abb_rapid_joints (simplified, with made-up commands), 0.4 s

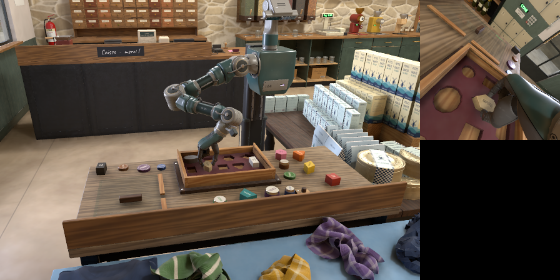R joints 12 70 -27 120 38 -112 127, 372 -410 46, -1 1 -100, -9 -100 -1, 18, tips 16 25 124, 16 70 125, 7 45 63, -10 43 56, -22 41 51. Torso joints 743. Base. Camera 1572 -755 699, -88 26 -40, 28 96 1
MoveAbsJ [11.5,70.1,-26.9,120.0,38.1,-112.2,127.1], v10, fine, tool0;
g_MoveTo 17.6;
Set_thumb [16.2,24.7,124.5];
Set_index [16.3,69.6,125.5];
Set_middle [6.7,45.1,62.5];
Set_ring [-10.4,42.8,55.7];
Set_little [-21.9,41.4,50.8];
Set_torso [742.8];
Set_base [0.0,0.0,0.0];

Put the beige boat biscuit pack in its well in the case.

MoveAbsJ [13.4,70.4,-25.9,120.5,39.5,-114.2,126.0], v50, fine, tool0;
g_MoveTo 23.8;
Set_thumb [16.3,20.3,124.4];
Set_index [16.8,72.7,125.6];
Set_middle [6.8,44.3,63.0];
Set_ring [-10.4,42.8,56.7];
Set_little [-21.9,41.4,51.8];
Set_base [-0.1,-0.1,0.0];
